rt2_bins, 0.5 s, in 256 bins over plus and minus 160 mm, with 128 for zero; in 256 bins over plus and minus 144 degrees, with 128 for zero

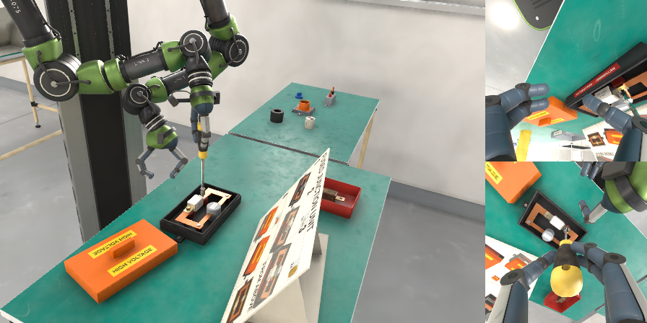R 299 188 220, -1 1 -100, -98 19 1, 22, tips 0 -21 145, 12 15 146, -12 20 145. L 226 95 79, 37 -17 -91, 42 91 0, 45, tips 0 32 130, 12 -31 131, -12 -30 131. Base. Camera 1154 -188 685, -75 44 -49, 48 87 6

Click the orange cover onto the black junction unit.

0 148 109 159 128 128 130 242 128 128 127 128 127 128 128 129 129 128 128 128 128 128 128 180 128 125 128 128 131 128 128 131 128 128 128 128
